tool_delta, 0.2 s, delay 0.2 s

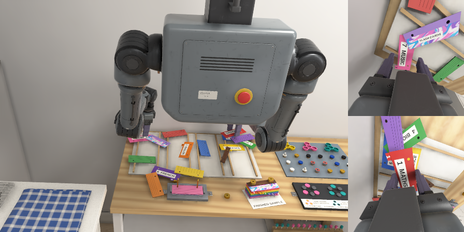R 340 828 1287, 1 100 2, 46 1 -89, 49. L -118 864 1318, -12 99 1, 35 5 -94, 62. Base. Camera 1692, 2 51 86, 100 -5 0

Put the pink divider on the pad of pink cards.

R487589528499500501494 L497500501500499495500
